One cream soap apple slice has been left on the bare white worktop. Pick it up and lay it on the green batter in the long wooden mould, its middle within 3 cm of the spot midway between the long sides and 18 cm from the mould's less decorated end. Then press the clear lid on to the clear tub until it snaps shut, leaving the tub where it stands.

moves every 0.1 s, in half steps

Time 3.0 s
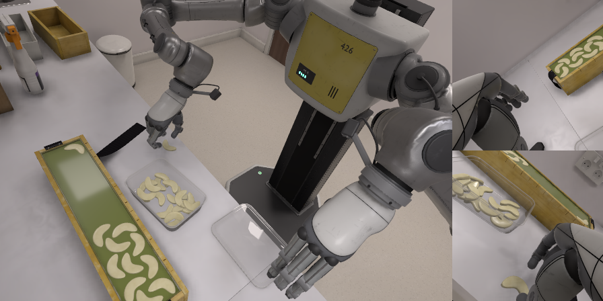C548 R480653391500600500432500427024t515522622i517576624m507547580r490544571e463604490 L547606296500600500577500563104t509510633i525388635m507387635r489387631e639605298

Rt501511498i502490497m500500498r500500498
Rt500502500i500501500m500500499r499500500
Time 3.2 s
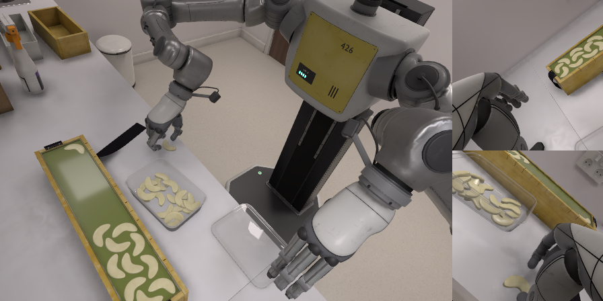C548 R480654390500600500432500427020t515525622i518574623m507547580r490544571e464605490 L547606296500600500577500563104t509510633i525388635m507387635r489387631e639605298

Rt500500501i499503501m500500501
Rm500500501
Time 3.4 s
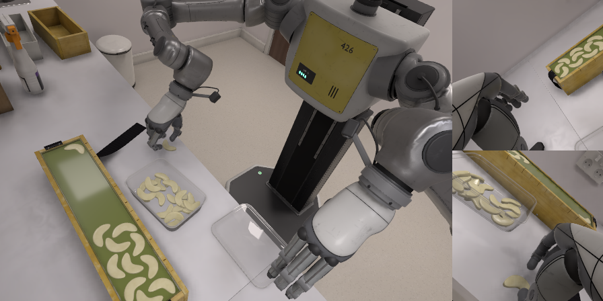C548 R480654390500600500432500427019t516526622i517575623m507547579r489544571e464605490 L547606296500600500577500563104t509510633i525388635m507387635r489387631e639605298

Rt500499500i500501500
R501496504
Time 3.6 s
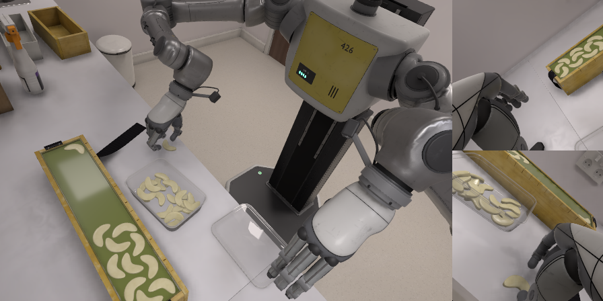C548 R480654390500600500432500427021t515525622i517577623m507547580r489544571e464605490 L547606296500600500577500563104t509510633i525388635m507387635r489387631e639605298

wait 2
R502498502
hold
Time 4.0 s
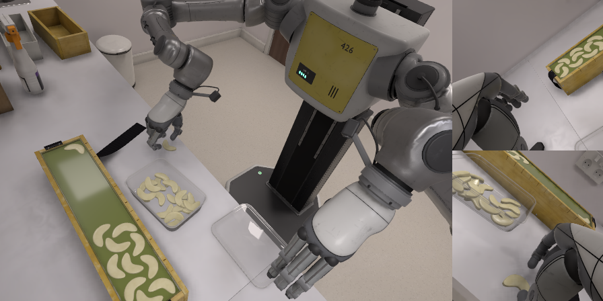C548 R480654391500600500432500427020t515525622i517576623m507547580r489544571e464605490 L547606296500600500577500563104t509510633i525388635m507387635r489387631e639605298

hold
R502500502
R502504500
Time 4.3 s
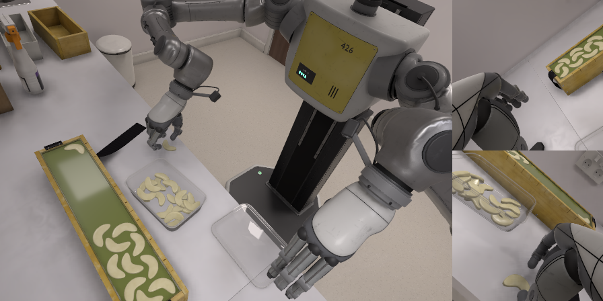C548 R480654391500600500432500427020t515525622i517576623m507547580r489544571e464605491 L547606296500600500577500563104t509510633i525388635m507387635r489387631e639605298

R502508500500498500500
R500510502
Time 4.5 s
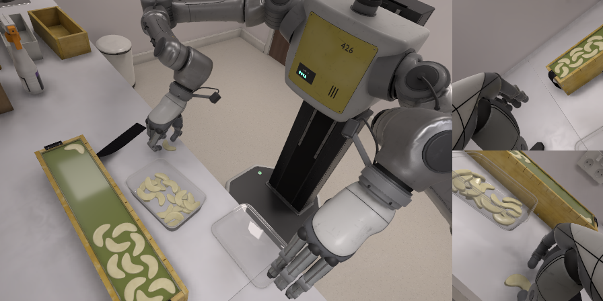C548 R481655390500600500433500426020t515525622i517576623m507547580r489544571e464605490 L547606296500600500577500563104t509510633i525388635m507387635r489387631e639605298

R500510502
R502510502
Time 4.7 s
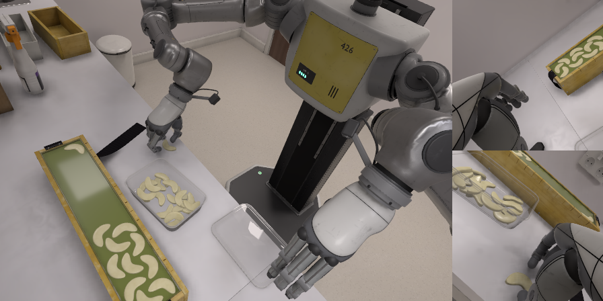C548 R480656391500600500433500426020t515525622i517576623m507547580r489544571e464606491 L547606296500600500577500563104t509510633i525388635m507387635r489387631e639605298

R502510502
R502510502
